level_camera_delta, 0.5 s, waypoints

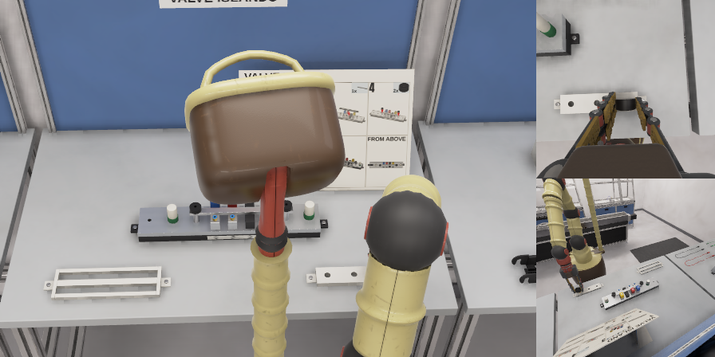R 274 1334 1043, -1 96 29, 100 -1 4, 38. Base. Camera 1386, 1 72 70, 100 -1 0

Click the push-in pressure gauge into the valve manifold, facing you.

R475467506501500500494 B500500500
